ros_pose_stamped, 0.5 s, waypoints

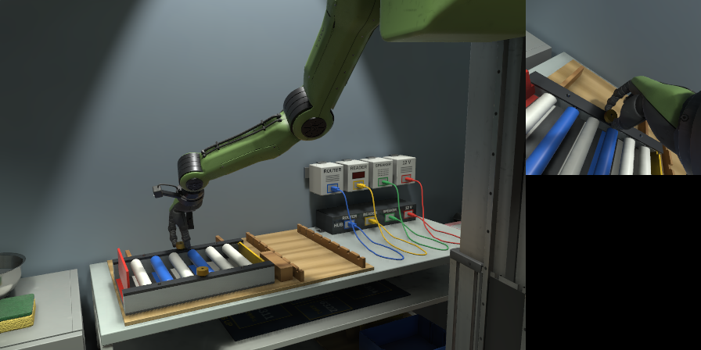R 379 -575 78, 0 0 -100, 14 -99 0, 0, tips 2 37 124, 28 60 125, 7 45 70, -10 41 62. Base. Camera 439 504 437, -24 -95 -18, -97 25 -3
pose: {position: {x: 0.3794, y: -0.5748, z: 0.0777}, orientation: {x: -0.997, y: -0.071, z: 0.000, w: 0.000}}
gripper: {position: 0.0002}
thumb: {thumb_x: 0.0023, thumb_y: 0.0369, thumb_z: 0.1243}
index: {index_x: 0.0285, index_y: 0.0596, index_z: 0.1253}
middle: {middle_x: 0.0065, middle_y: 0.0446, middle_z: 0.0700}
ring: {ring_x: -0.0098, ring_y: 0.0412, ring_z: 0.0623}
base: {forward: 0.0000, left: 0.0000, turn_left: 0.000}

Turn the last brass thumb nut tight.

pose: {position: {x: 0.3793, y: -0.5748, z: 0.0777}, orientation: {x: -0.997, y: -0.071, z: 0.000, w: 0.000}}
gripper: {position: 0.0000}
thumb: {thumb_x: 0.0148, thumb_y: 0.0413, thumb_z: 0.1223}
index: {index_x: 0.0213, index_y: 0.0541, index_z: 0.1225}
middle: {middle_x: 0.0065, middle_y: 0.0446, middle_z: 0.0691}
ring: {ring_x: -0.0098, ring_y: 0.0412, ring_z: 0.0624}
